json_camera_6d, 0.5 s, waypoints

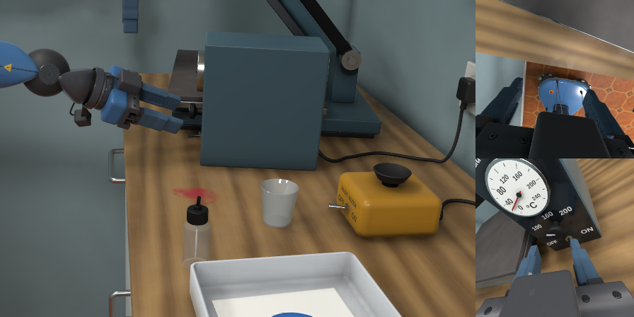R -113 -78 1126, 86 26 45, 13 74 -66, 47. L -224 -283 1350, -6 93 37, 18 38 -91, 94. Camera 430, 6 -93 -37
{"right": {"position": [-0.113, -0.078, 1.126], "rotation": [0.503, -0.625, -0.598, 0.127, 0.737, -0.664], "gripper": 0.047}, "left": {"position": [-0.224, -0.283, 1.350], "rotation": [0.982, -0.010, 0.187, 0.177, 0.379, -0.908], "gripper": 0.094}}

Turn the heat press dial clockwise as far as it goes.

{"right": {"position": [-0.112, -0.085, 1.121], "rotation": [0.357, -0.445, -0.821, 0.101, 0.893, -0.439], "gripper": 0.047}, "left": {"position": [-0.225, -0.284, 1.350], "rotation": [0.982, -0.010, 0.186, 0.176, 0.380, -0.908], "gripper": 0.094}}
